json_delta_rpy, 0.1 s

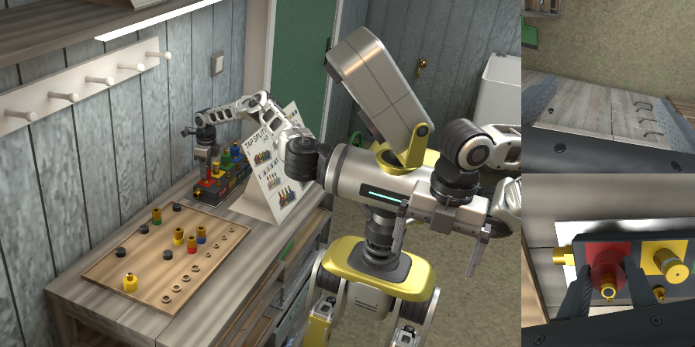R -245 -678 902, 0 0 -100, -98 -19 0, 36. L 381 136 1311, 0 0 -100, 0 100 0, 110. Base. Camera 1133 153 1857, -78 -35 -51, -44 90 6

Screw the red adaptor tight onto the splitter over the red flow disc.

{"right": {"rotation": {"roll": 0.0, "pitch": 0.0, "yaw": -0.2}, "grip": 0.41}}
